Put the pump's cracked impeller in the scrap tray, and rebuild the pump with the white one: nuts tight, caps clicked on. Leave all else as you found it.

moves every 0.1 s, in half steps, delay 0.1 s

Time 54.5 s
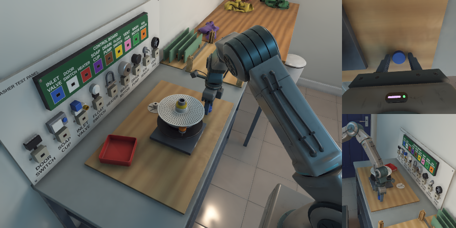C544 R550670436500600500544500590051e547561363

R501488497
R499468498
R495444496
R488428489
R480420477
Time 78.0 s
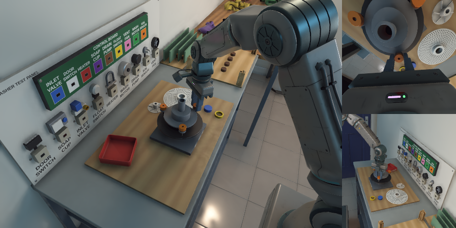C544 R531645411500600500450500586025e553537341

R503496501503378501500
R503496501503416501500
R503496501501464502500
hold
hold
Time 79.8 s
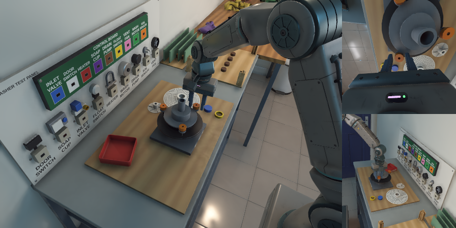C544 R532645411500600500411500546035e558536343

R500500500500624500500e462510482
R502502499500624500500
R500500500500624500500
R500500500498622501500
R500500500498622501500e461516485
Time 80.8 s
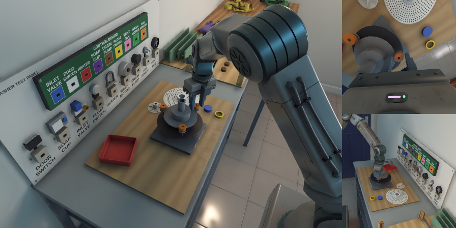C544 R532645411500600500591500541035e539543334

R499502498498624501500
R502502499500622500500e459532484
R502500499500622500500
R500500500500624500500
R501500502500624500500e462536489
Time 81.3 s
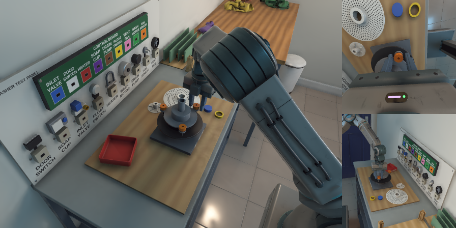C544 R532645411500600500576500435035e529550330

R500502500500622500500
R499500498500592500500
R500500500500544500465
hold
hold
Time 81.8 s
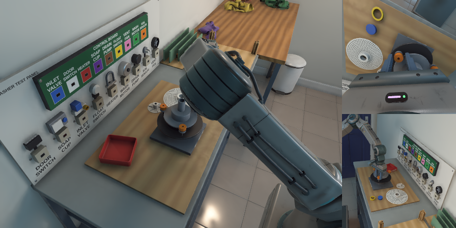C544 R532644411500600500500500400026e522557328

hold
hold
R502500499500468500500
R502500499500420500500e519480507
R502500499500388500500
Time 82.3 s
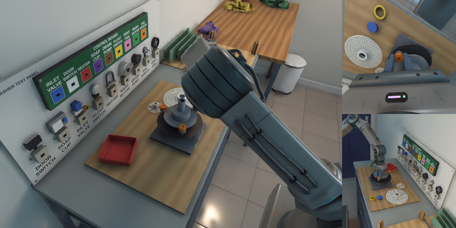C544 R532644411500600500516500401024e522556328

R502500499500378500500
R501500497500376500500
R501500497500376500500e536470512
R501500497500376500500
R501500497500374500500
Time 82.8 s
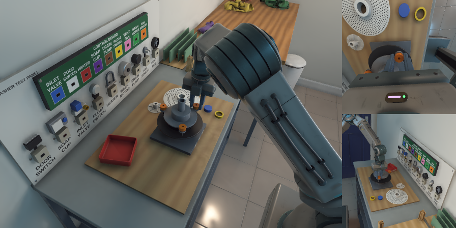C544 R532645411500600500595500469024e531548331

R502500499500374500500
R502500499500376500500e538476514
R503500498502376499500
R503500498502376499500
R503498498502376499500
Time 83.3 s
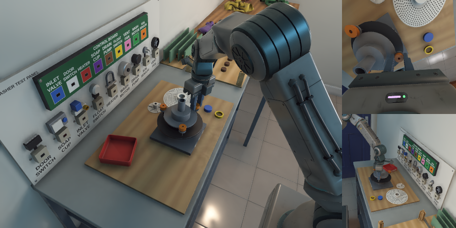C544 R531645411500600500569500573024e541542336

R503498498501374497500e533486514
R503498498502374499500
R503498498502376499500
R503498501502376499500
R503498501502376499500
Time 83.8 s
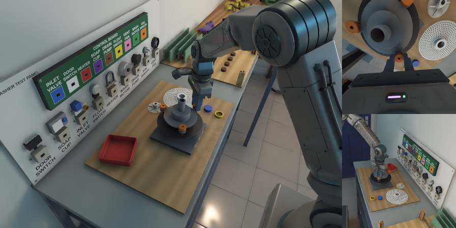C544 R531645411500600500464500593024e551538340

R503498501502376499500e529492512
R503498501502376499500
R503498501503406501500
R503498501501456502500
hold
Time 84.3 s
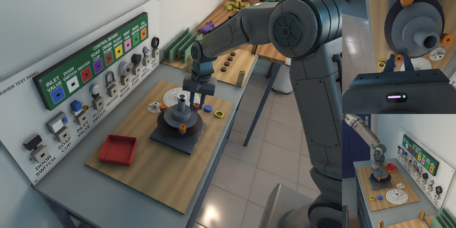C544 R531645411500600500403500522024e559536344

R503498501500500500500
hold
R500500500500500500500
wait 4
R502500499500500500510
hold
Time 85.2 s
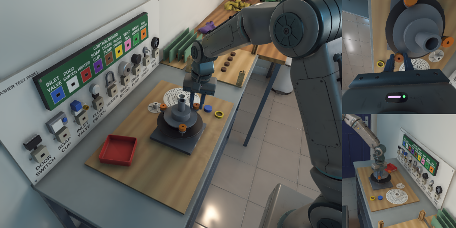C544 R531645411500600500402500521024e560536344

hold
hold
R498500501500524500500
R501498502500572500500
R500498500500608500500
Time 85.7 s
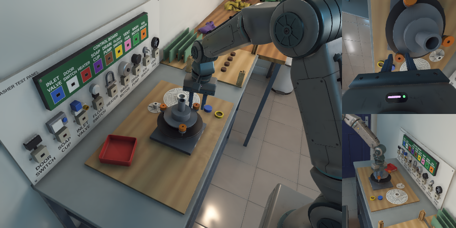C544 R532645411500600500404500527034e559536344

R500500500500620500500
R500500500500622500500e465508482
R500500500500624500500
R500500500500624500500
R500500500500624500500e463512484
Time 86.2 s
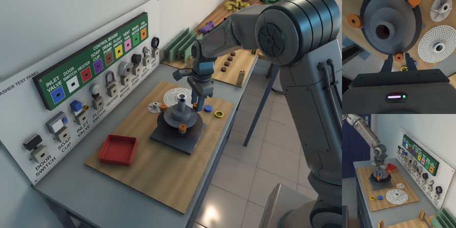C544 R532644411500600500476500597034e551537340

R500500500500624500500
R500502500498622501500
R502500499498622501500e461520485
R503500501500624500500
R497500499500624500500
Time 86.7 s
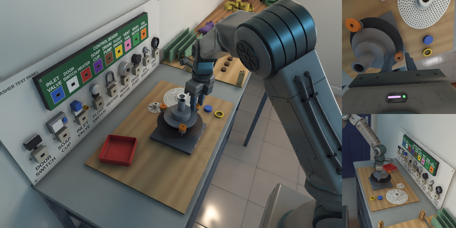C544 R532644411500600500577500564034e542541336

R500500500500622500500
R503500501500622500500e459528484
R500500500500624500500
R497502499500624500500
R500502500500622500500
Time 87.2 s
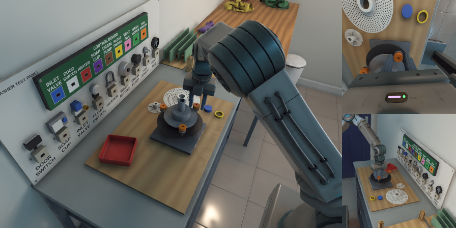C544 R532644411500600500591500458034e531548331

R502500499498622501500e461536487
R502500499498624501500
R500500500500600500500
R500500500500554500500
R500500500500516500466
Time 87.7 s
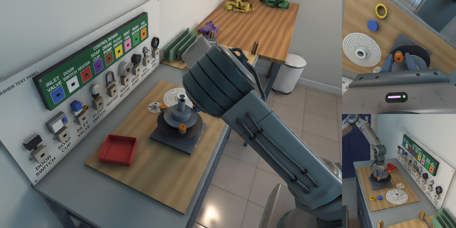C544 R532644411500600500507500400034e522556329

hold
hold
hold
R502500499500476500500
R502500499500430500500
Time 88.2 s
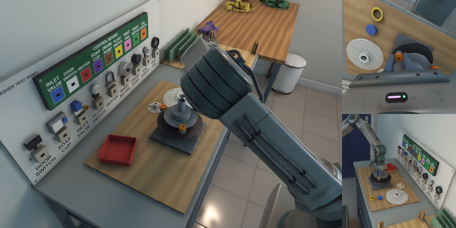C544 R532644411500600500500500400025e522557328

R502500499500392500500e527472509
R502500499500378500500
R502500499500376500500
R502500499500374500500
R502500499502374499500e538470511
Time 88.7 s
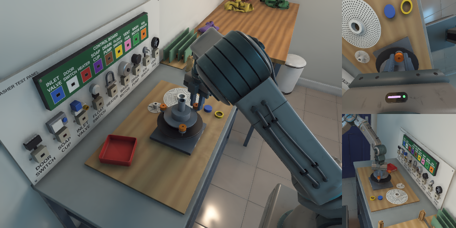C544 R532644411500600500577500436025e529550331

R501500497500376500500
R501500497500376500500
R502500499500374500500e538476514
R502500499500374500500
R502500499500374500500
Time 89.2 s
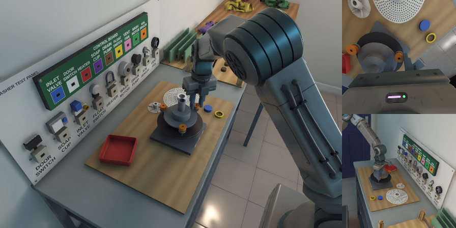C544 R531644411500600500591500542025e539543335

R502500499500374500500
R503500498500376500500
R503498498500376500500e535486513
R502498499502374499500
R503498501502374499500
